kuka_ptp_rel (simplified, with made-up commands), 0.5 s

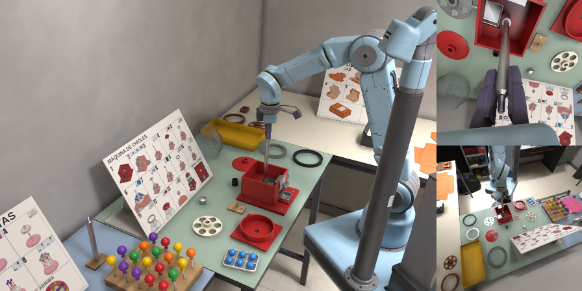R joints -34 15 -3 109 -17 66 -55, 426 223 262, -1 -1 -100, -93 37 0, 13. Torso joints 510. Base. Camera -616 843 918, 80 -33 -50, -38 -92 0

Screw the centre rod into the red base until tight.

PTP_REL {A1 -6.89, A2 1.02, A3 -8.57, A4 -1.07, A5 3.18, A6 0.42, A7 52.87}
GRIP(0.0)
